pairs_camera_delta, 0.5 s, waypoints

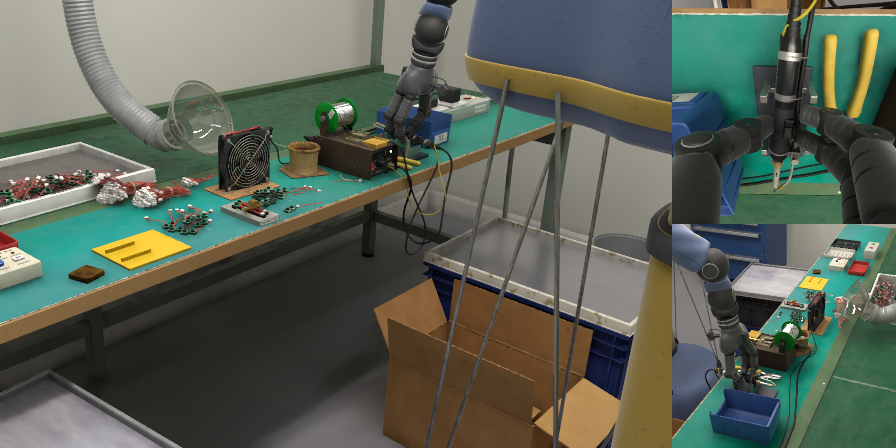R 170 -225 1948, -18 85 50, -69 24 -68, 21, tips 0 -21 176, 15 22 178, -15 24 178. Camera 574, 4 -93 -37

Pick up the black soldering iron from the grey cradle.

position x=+9 y=-27 z=-55 rotation rx=-1.4 ry=-2.6 rz=-3.7 grip=-15 thumb thumb_x=+0 thumb_y=+24 thumb_z=-11 index index_x=+0 index_y=-19 index_z=-7 middle middle_x=+0 middle_y=-21 middle_z=-8
